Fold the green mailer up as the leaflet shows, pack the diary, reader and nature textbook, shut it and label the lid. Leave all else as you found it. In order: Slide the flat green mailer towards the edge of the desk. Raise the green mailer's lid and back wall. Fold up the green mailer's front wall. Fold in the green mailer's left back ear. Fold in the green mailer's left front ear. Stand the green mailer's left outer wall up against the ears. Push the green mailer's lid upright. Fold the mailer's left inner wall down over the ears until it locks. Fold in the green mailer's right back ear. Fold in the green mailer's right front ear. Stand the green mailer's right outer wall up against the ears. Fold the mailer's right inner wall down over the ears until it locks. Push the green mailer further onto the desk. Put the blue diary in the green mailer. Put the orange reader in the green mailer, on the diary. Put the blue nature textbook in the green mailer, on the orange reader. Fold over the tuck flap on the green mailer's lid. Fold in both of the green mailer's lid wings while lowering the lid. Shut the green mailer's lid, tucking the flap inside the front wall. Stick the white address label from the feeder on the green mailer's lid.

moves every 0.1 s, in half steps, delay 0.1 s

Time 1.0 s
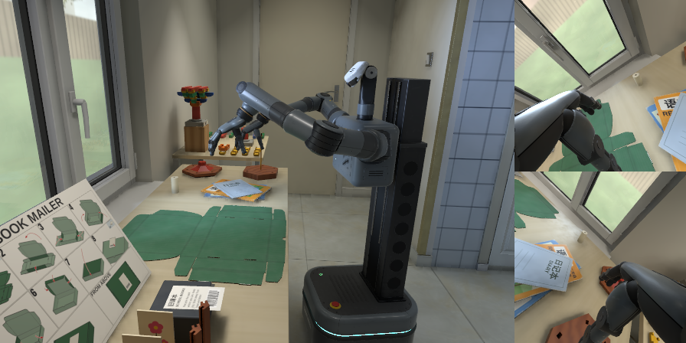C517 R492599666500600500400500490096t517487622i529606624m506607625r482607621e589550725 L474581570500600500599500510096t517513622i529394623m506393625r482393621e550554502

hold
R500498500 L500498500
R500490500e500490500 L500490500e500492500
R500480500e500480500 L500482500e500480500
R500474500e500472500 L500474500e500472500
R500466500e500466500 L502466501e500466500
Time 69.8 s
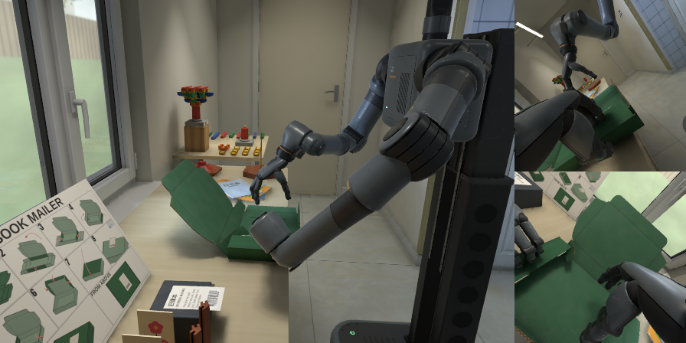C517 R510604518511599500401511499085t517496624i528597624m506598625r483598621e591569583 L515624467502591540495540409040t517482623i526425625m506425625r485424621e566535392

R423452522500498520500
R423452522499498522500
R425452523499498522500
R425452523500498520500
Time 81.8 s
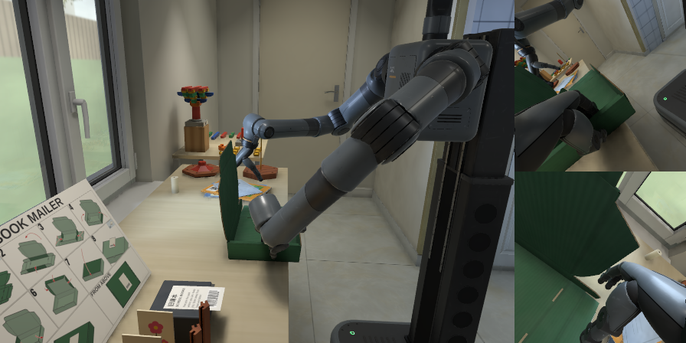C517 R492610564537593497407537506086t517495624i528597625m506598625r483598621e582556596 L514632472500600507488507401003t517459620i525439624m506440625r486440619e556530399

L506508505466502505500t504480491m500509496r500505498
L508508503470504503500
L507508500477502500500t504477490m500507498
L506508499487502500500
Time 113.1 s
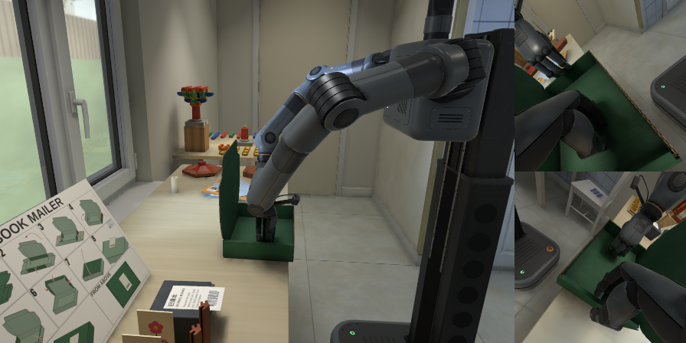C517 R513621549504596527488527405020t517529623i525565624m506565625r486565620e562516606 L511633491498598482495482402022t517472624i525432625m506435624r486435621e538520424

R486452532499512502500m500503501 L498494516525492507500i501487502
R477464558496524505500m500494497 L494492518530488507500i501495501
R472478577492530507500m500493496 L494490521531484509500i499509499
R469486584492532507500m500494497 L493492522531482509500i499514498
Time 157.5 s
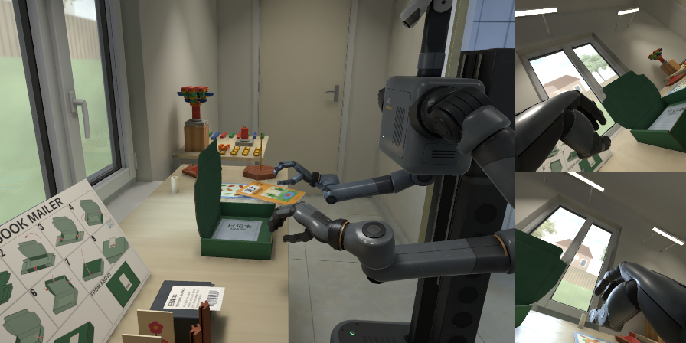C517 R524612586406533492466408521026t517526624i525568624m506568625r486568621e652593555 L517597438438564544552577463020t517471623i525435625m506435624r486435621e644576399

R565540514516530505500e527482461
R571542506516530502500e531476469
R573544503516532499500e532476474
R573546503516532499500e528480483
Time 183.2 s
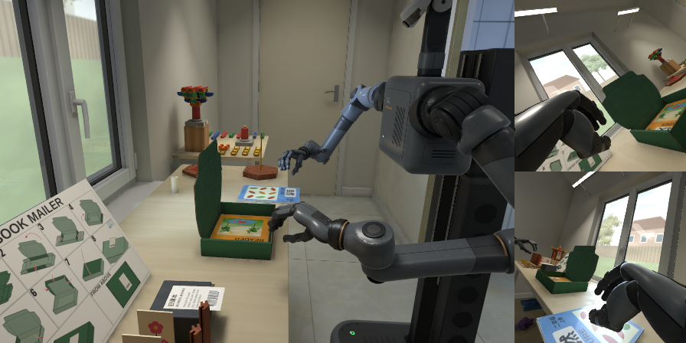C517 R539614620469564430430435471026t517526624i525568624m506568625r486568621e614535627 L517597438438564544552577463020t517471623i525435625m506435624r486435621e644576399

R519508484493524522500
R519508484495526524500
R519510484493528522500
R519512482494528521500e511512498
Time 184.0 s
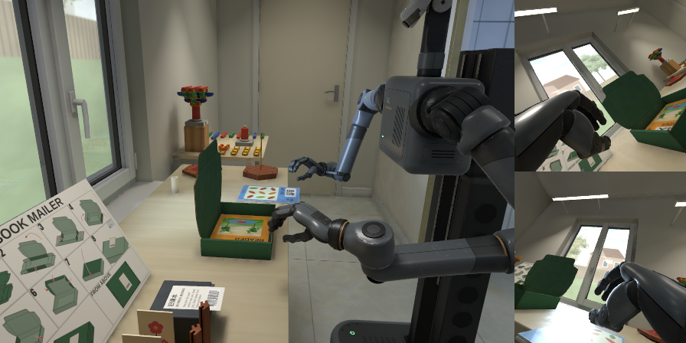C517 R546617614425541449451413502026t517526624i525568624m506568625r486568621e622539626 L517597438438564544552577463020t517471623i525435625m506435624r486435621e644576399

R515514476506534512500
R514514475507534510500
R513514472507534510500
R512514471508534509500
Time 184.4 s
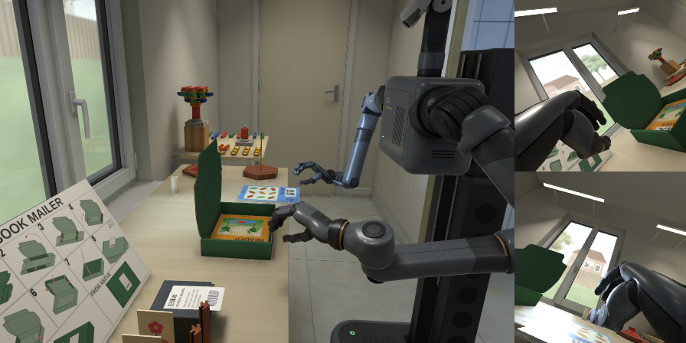C517 R549620609410535472461408510026t517526624i525568624m506568625r486568621e625542625 L517597438438564544552577463020t517471623i525435625m506435624r486435621e644576399

R512516471510534503500
R510518470512534501500
R509518469512534501500
R509518469512536501500
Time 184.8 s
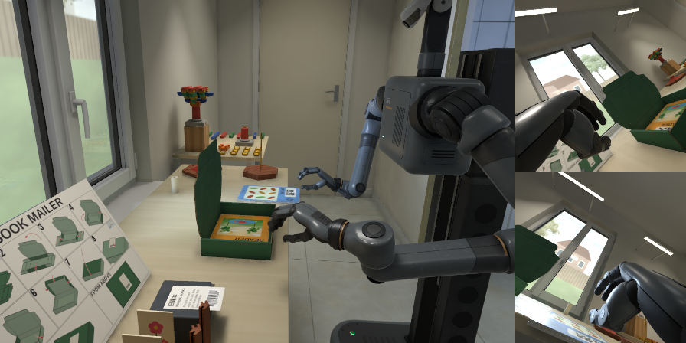C517 R551623604405532499468406512026t517526624i525568624m506568625r486568621e629549623 L517597438438564544552577463020t517471623i525435625m506435624r486435621e644576399

R509520469512534501500
R507524470510532500500e507552475
R506530472510530500500
R504538481507520500500
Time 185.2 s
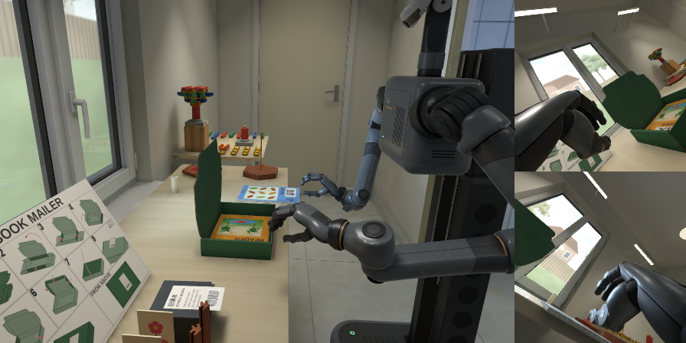C517 R553628598409530527472405512026t517526624i525568624m506568625r486568621e632560618 L518597438438564544552577463020t517471623i525435625m506435624r486435621e644576399

R503546492503508500500
R501534498
hold
hold
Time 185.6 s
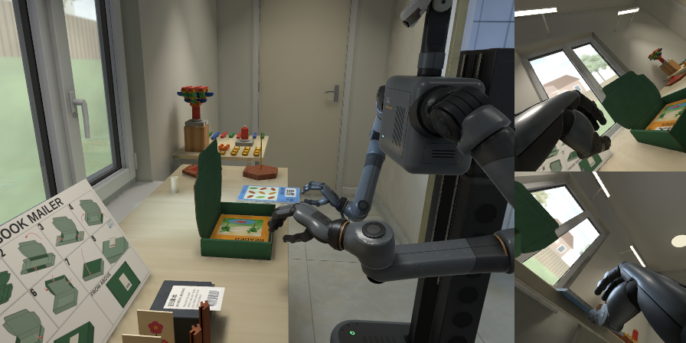C517 R554636595411529536473404511026t517526624i525568624m506568625r486568621e633570613 L517597438438564544552577463020t517471623i525435625m506435624r486435621e644576399

R489502504
R480506510
R470506513
R464506515
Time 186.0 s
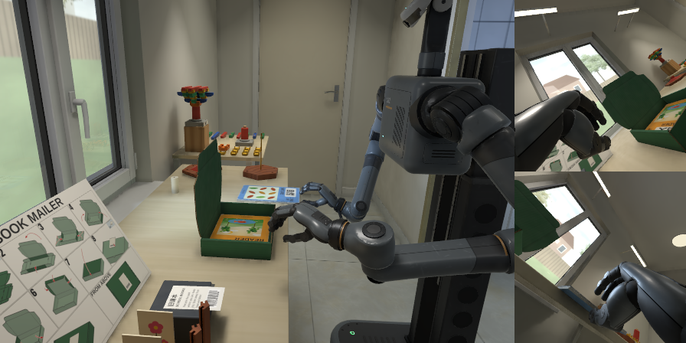C517 R552637596411529536473404511026t517526624i525568624m506568625r486568621e632570612 L517597438438564544552577463020t517471623i525435625m506435624r486435621e644576399

R461504515
R466502515
R474502511
R481500508
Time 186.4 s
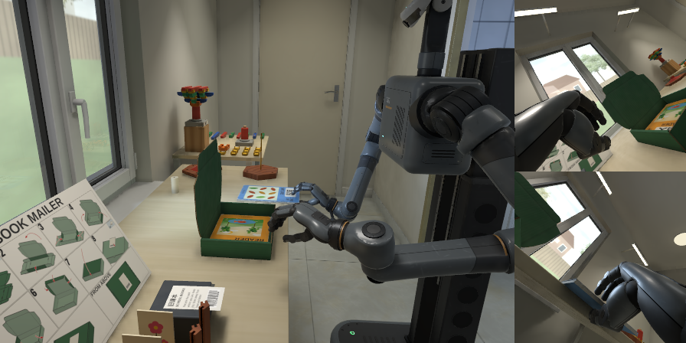C517 R543638600411529536473404511026t517526624i525568624m506568625r486568621e628572612 L517597438438564544552577463020t517471623i525435625m506435624r486435621e644576399

R489500504
hold
hold
hold
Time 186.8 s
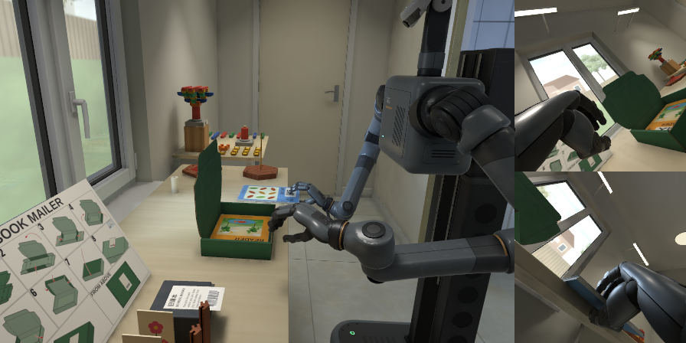C517 R541638601411529536473404511026t517526624i525568624m506568625r486568621e627572612 L517597438438564544552577463020t517471623i525435625m506435624r486435621e644576399

Rt500505500i500496500m500495500r501494500
hold
Rm500494500r501494500
Rt500504500i500496500m500494500r501494500
Rt500504500i500496500m500494500r501494500
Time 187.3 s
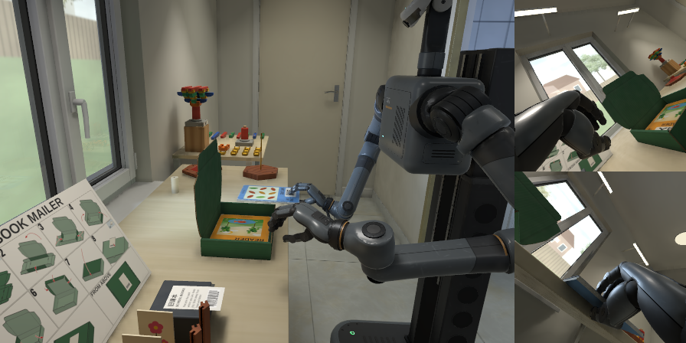C517 R541638601411529536473404511016t517530624i525564624m506562625r486562621e627572612 L517597438438564544552577463020t517471623i525435625m506435624r486435621e644576399

Rt500504500i500496500m500494500r501494500
Rt500504500i500496500m500494500r501494499
Rt500504500i500496500m500499499r500495499
Rt499500500i500496500m500500499r500499499
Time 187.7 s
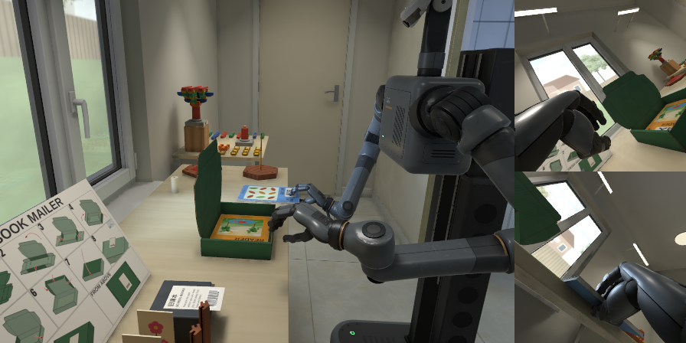C517 R541638601411529536473404511008t517534624i525559624m506556626r487555621e627572612 L517597438438564544552577463020t517471623i525435625m506435624r486435621e644576399

Ri500496500
R500500500i500496500
Rt501508498i500497499m500498499
Rt503522492i499490496m500494497r500497499
Rt505534484i499483492m500490495r500496498
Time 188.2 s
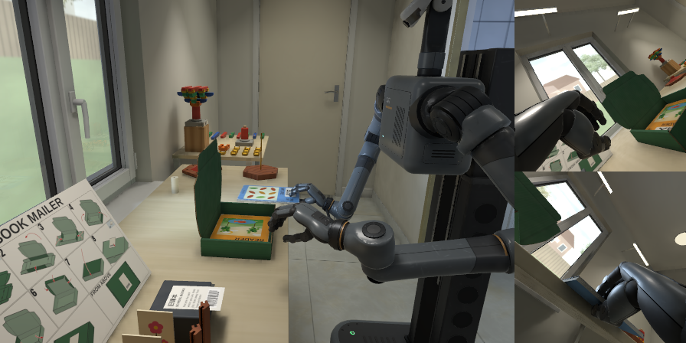C517 R541638601411529536473404511005t517535624i524556625m506557624r487556621e627572612 L517597438438564544552577463020t517471623i525435625m506435624r486435621e644576399

Rt505537481i498481490m500489495r500495498
Ri498481490
Rt506535482
hold
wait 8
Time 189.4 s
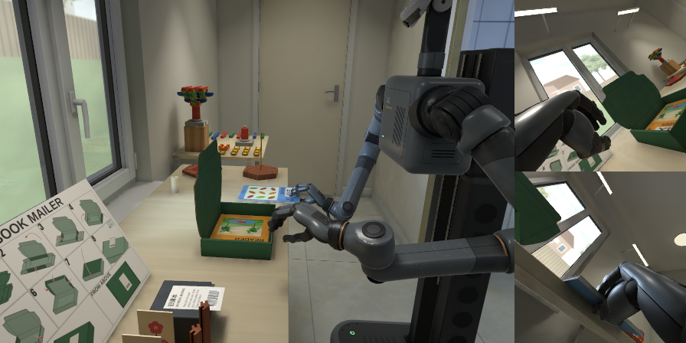C517 R541638601411528536474404511002t516537623i524555624m506556624r487555621e627572612 L517597438438564544552577463020t517471623i525435625m506435624r486435621e644576399

R500490500e496490509
R500480500e498482516
R503468500500500500500e504474518
R504456498
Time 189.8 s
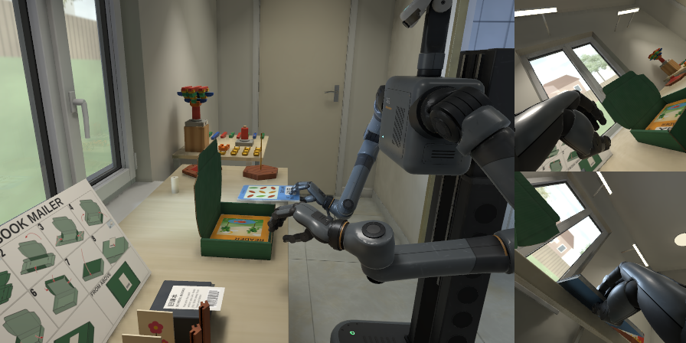C517 R541635601411529536474404511002t516537623i524555624m506556624r487555621e627571613 L517597438438564544552577463020t517471623i525435625m506435624r486435621e644576399

R508444496501500506500
R514438495504500511500
R514434495505500514500r500494497
R514434495505500514500
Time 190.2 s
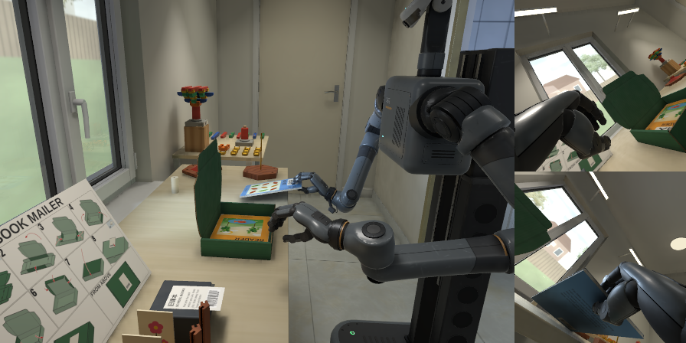C517 R543622600410523537478403509001t516539622i524556624m506556624r487556621e629563617 L517597438438564544552577463020t517471623i525435625m506435624r486435621e644576399

R515434494505500514500t506532484i498479490m500488494r501493497
R515436494505500514500
R509448494504500511500e516480505
R508464496504500508500t505529485i498475488m500487493e524492498
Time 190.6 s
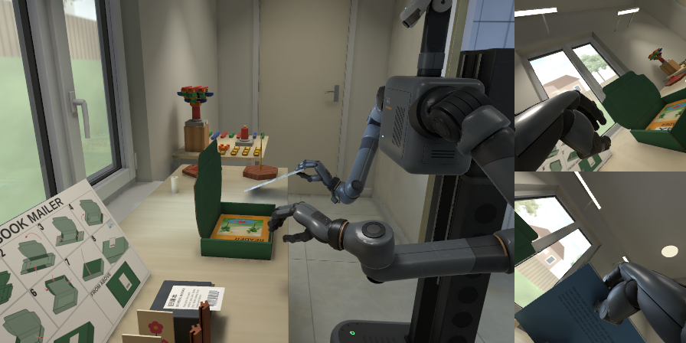C517 R546607599408514537487401505000t518541622i524558625m506556625r487555621e632555621 L517597438438564544552577463020t517471623i525435625m506435624r486435621e644576399

R504478498e517496498
hold
R500498500
R500500500500500503500
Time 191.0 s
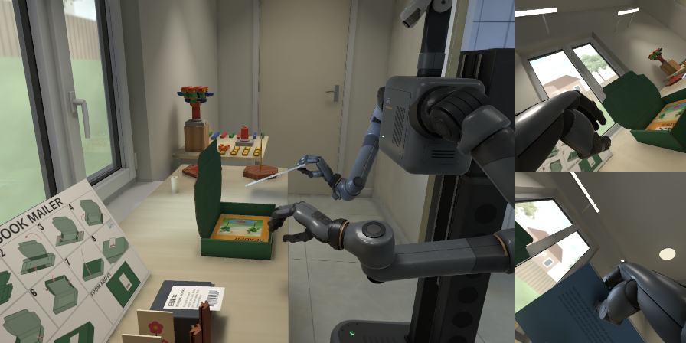C517 R547605599408512537489401505000t518541622i524558625m506556625r487555621e634554621 L517597438438564544552577463020t517471623i525435625m506435624r486435621e644576399

R501498498
R504498491502492504500t504528486
R507496480503482502500
R509494469503474502500
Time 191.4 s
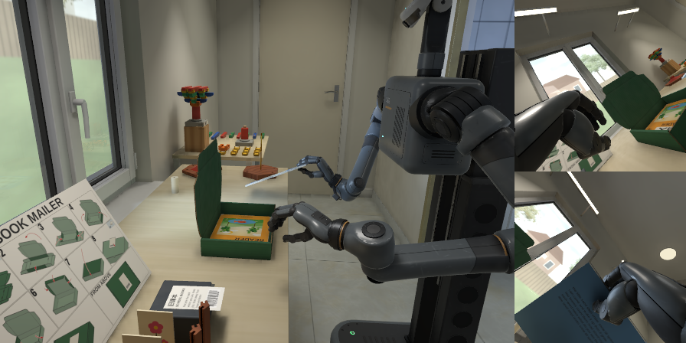C517 R547604597406511533489401504000t518541622i524558625m506556625r487555621e634554621 L517597438438564544552577463020t517471623i525435625m506435624r486435621e644576399

R509494462505466504500
R504492458505464504500
R497490458505464504500
R490490460506464505500
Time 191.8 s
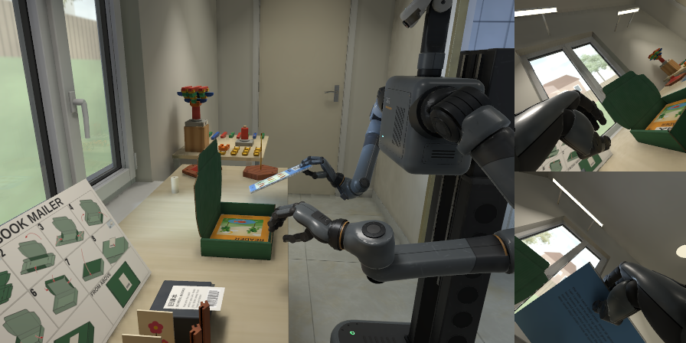C517 R548603588401510510490401498000t518541622i524558625m506556625r487555621e634550622 L517597438438564544552577463020t517471623i525435625m506435624r486435621e644576399

R487490460506462505500
R483490462505462504500
R479488462505464504500
R475488461506464505500
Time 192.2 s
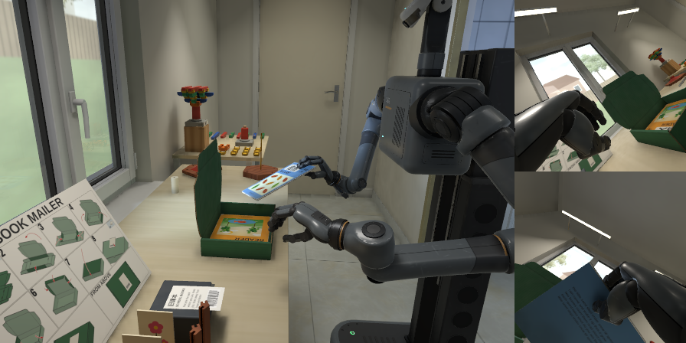C517 R545601578402508482493401491000t518541622i524558625m506556625r487555621e630548623 L517597438438564544552577463020t517471623i525435625m506435624r486435621e644576399

R472488461505464506500t503527487i498474487m500487492
R469490461504464505500
R466490462505464504500
R462488461505464504500e462508501
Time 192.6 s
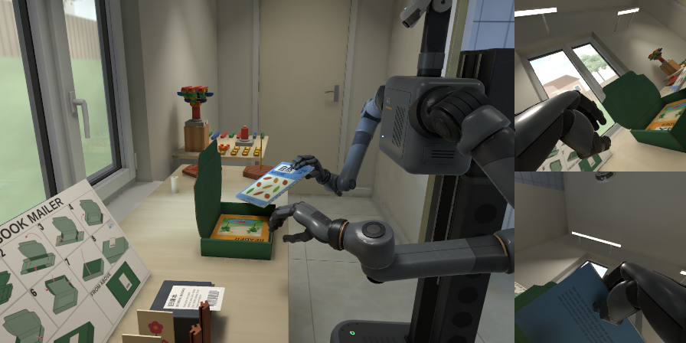C517 R539599568410507456499401486000t517540622i524558625m506556625r487555621e625549624 L517597438438564544552577463020t517471623i525435625m506435624r486435621e644576399

R459488461504464505500
R455488461504464505500
R452488461505464504500
R448488463505464504500
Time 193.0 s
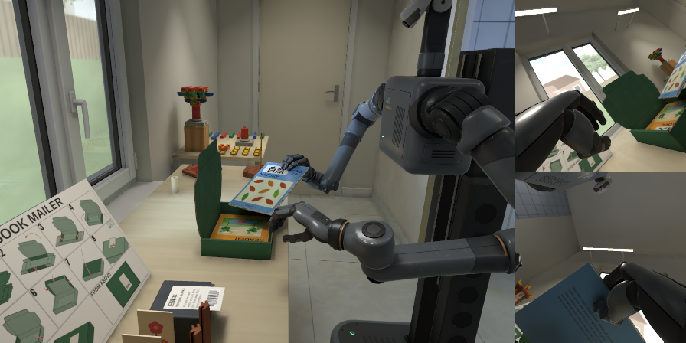C517 R530597559426508433505402483000t517540622i524558625m506556625r487555621e616552623 L517597438438564544552577463020t517471623i525435625m506435624r486435621e644576399

R445488463505464504500
R441488463505464504500
R436488462503464502500
R428488463503466502500
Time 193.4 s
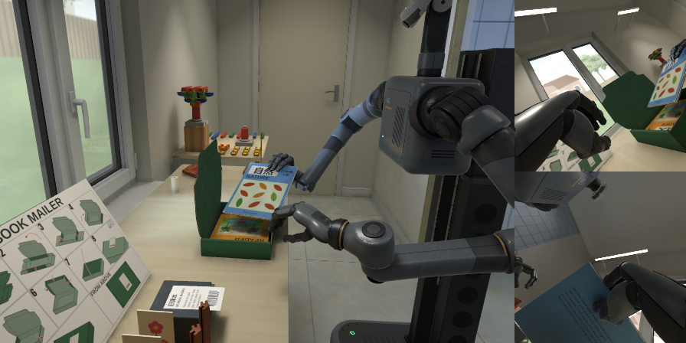C517 R518595549448510415512403481000t517540622i524558625m506556625r487555621e603558620 L517597438438564544552577463020t517471623i525435625m506435624r486435621e644576399

R425490463504466505500
R436492469502472504500t502526488
R451492475502480501500
R475494486502490501500
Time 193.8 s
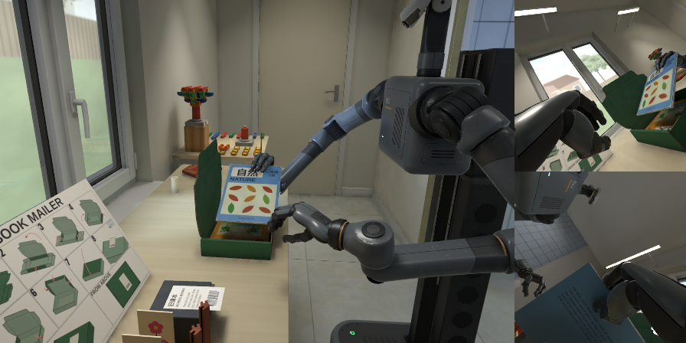C517 R503593541469512406519403482000t517540622i524558625m506556625r487555621e583564610 L517597438438564544552577463020t517471623i525435625m506435624r486435621e644576399

hold
hold
hold
R500498500496500499500
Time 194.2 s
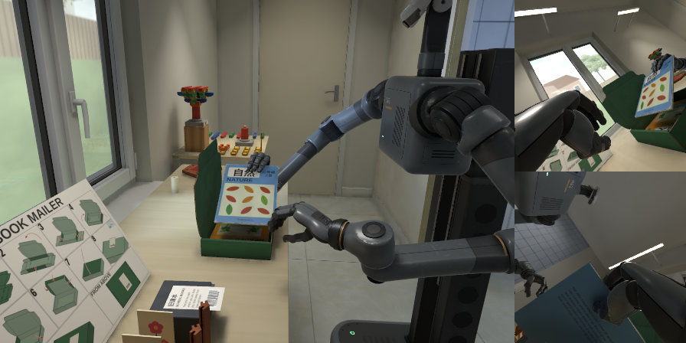C517 R502593540472513405520404481000t517540622i524558625m506556625r487555621e579564607 L517597438438564544552577463020t517471623i525435625m506435624r486435621e644576399

hold
R498500496499500502500
R492502491502502501500
R483506482504502501500e484496491
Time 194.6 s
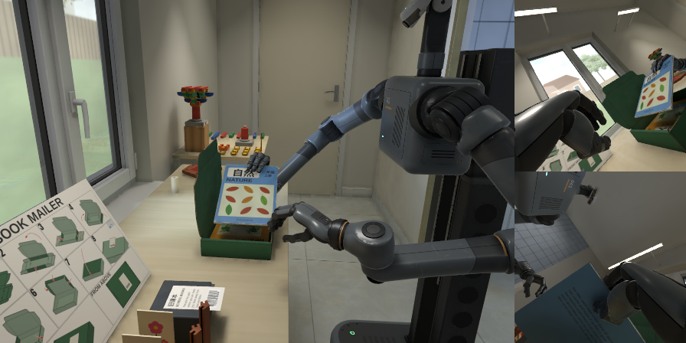C517 R501593540472513405519404481000t517540622i524558625m506556625r487555621e579564607 L517597438438564544552577463020t517471623i525435625m506435624r486435621e644576399

R478512476507502500500
R479516472507502500500t502526488i498474486m500486492
R486520472508500499500
R492524477510500500500
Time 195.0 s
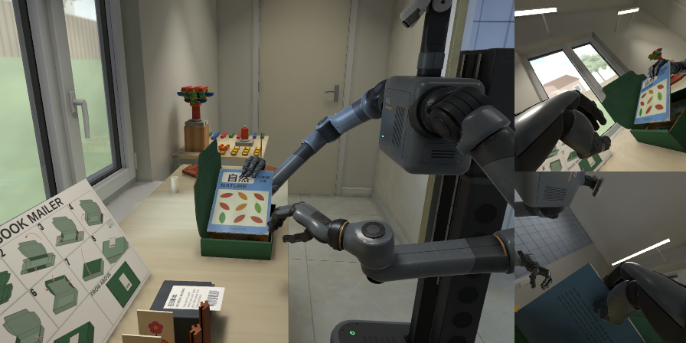C517 R497596534471519406519405475000t517540622i524558625m506556625r487555621e575565604 L517597438438564544552577463020t517471623i525435625m506435624r486435621e644576399

R498526479507500500500
R499528482506500499500
R500528487504502501500
R501528498507504498500
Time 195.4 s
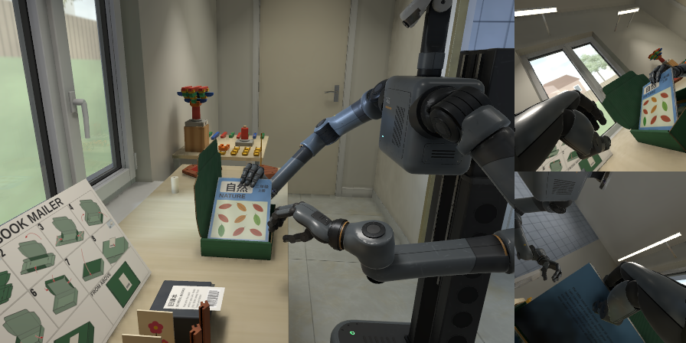C517 R496603530471525408519407469000t517540622i524558625m506556625r487555621e573566601 L517597438438564544552577463020t517471623i525435625m506435624r486435621e644576399

R503532510515508494500
R504532515522512491500
R506534519526512489500
R504532518524512488500
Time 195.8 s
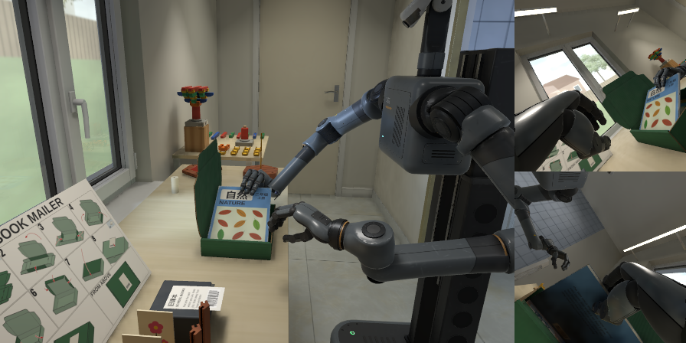C517 R496611532466538414511411456000t517538623i524556624m506555624r487553620e575566603 L517597438438564544552577463020t517471623i525435625m506435624r486435621e644576399

R502526514520510490500t503529486r500498499
R503514510514506495500
R501506506
Rt503532485i498477488m500490494
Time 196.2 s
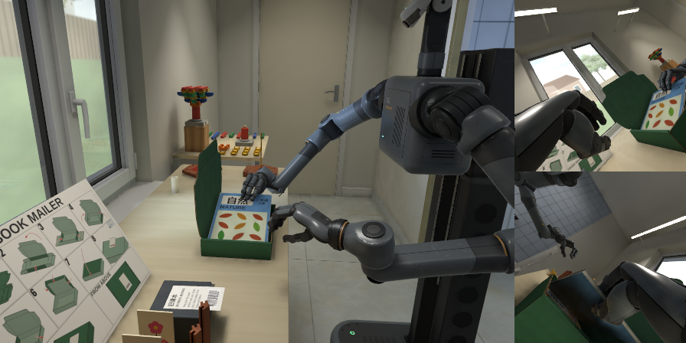C517 R497616535464551422503417445001t517537623i524555624m506553623r487551619e579563608 L517597438438564544552577463020t517471623i525435625m506435624r486435621e644576399

hold
hold
R500500500501500498500t501517494i499488495m500495497r500500501
R500498500504500495500t500499500i500499500m500499500r500499500
R498498499503502490500i500501500m500501500r500501500
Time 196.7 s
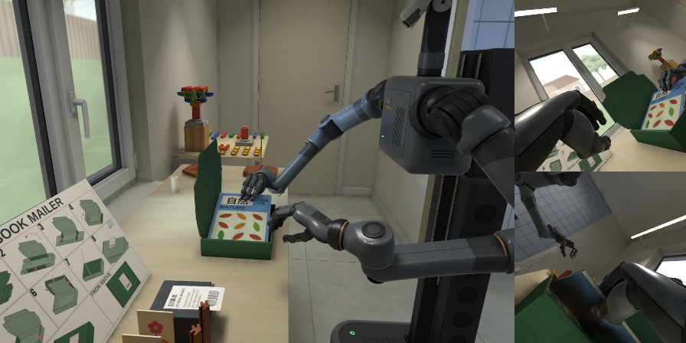C517 R496616535465551421503417445002t517536623i524555624m506553623r487551619e579563608 L517597438438564544552577463020t517471623i525435625m506435624r486435621e644576399

R497496498502502481500t500499500i500502500m500502500r500502499
R497494498501502476500t500500499i500503500m500503500r500503500
R496494499502502477500t500499499i500503500m500503500r500504500
R498500503506502479500t500494499i501509500m500509500r499510501
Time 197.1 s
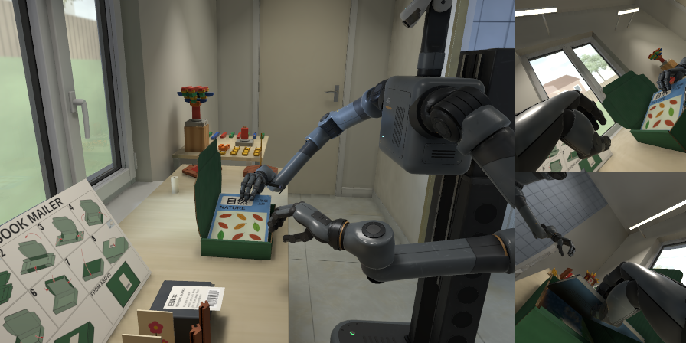C517 R496616535471556423491418444008t517532624i524557624m506555623r487553619e578561609 L517597438438564544552577463020t517471623i525435625m506435624r486435621e644576399

R498506506510502483500t500494500i501507501m500509501r499510501
R498512509518502486500t500495500r499509501
R500516513524500491500i500502501
R502516511526500492500i500501500r500503501
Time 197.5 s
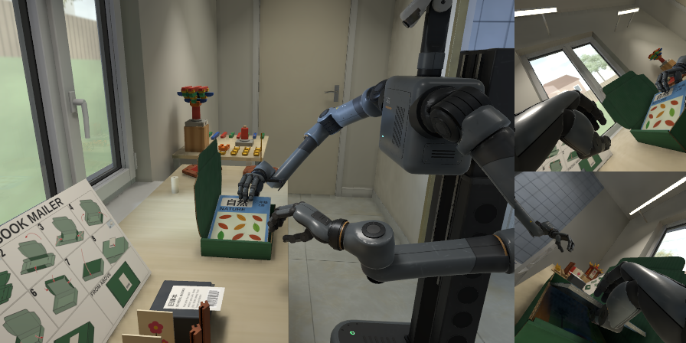C517 R496617536477566428479425437023t517525624i525565625m506564624r486563620e577557611 L517597438438564544552577463020t517471623i525435625m506435624r486435621e644576399

R500514510526500492500
R500508513520500493500t500502500
R501500516515500496500t500503499m500501500
R502494517510498497500
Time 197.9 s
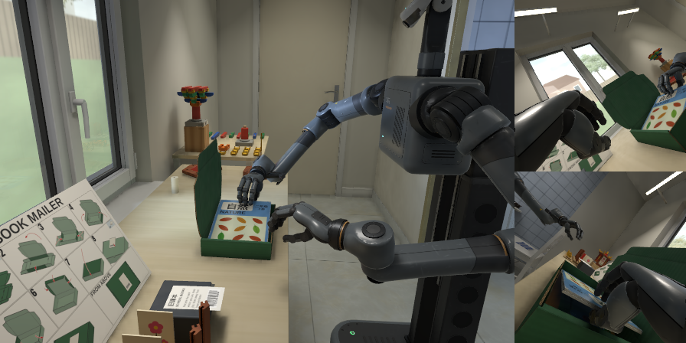C517 R496621539482579441475439425024t517525624i525566625m506565624r486566621e576551613 L517597438438564544552577463020t517471623i525435625m506435624r486435621e644576399

R501488518t500503500
R502482521500500500500
R504474521
R503456525t500501500e508462516
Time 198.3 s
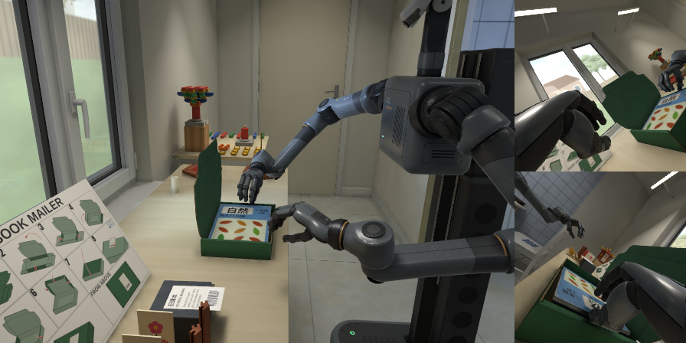C517 R496619544483581445475442422022t517527623i525566625m506566624r486566621e577547614 L517597438438564544552577463020t517471623i525435625m506435624r486435621e644576399

R501438531e513452520
R503438530t500499500
R503452522
R502474511
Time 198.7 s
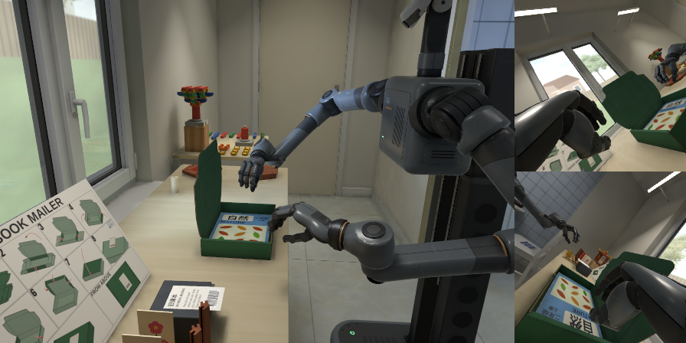C517 R497607550482581445475442423022t517528623i525566625m506566624r486566621e580538618 L517597438438564544552577463020t517471623i525435625m506435624r486435621e644576399

R500492503
hold
hold
R495498504492504497500t500497500i500503500m500503500r500503500 L494496508502496501500
